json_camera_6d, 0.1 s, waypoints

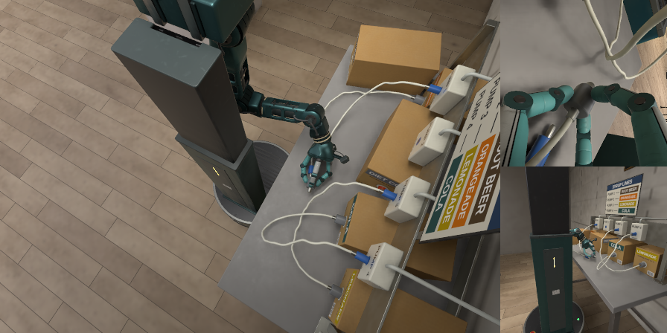R 224 57 995, -23 93 28, -95 -15 -28, 27, tips 0 -22 151, 17 10 152, -20 12 151. Base. Camera 1028, -11 -33 -94
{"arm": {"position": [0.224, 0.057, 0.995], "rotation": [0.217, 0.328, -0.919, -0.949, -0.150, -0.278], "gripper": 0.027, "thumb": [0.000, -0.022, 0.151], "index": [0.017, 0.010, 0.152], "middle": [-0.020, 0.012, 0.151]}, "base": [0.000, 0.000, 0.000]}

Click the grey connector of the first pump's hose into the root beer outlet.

{"arm": {"position": [0.222, 0.052, 0.982], "rotation": [0.218, 0.328, -0.919, -0.948, -0.151, -0.278], "gripper": 0.013, "thumb": [0.000, 0.005, 0.135], "index": [-0.017, -0.010, 0.124], "middle": [0.013, -0.007, 0.128]}, "base": [0.000, 0.000, 0.000]}
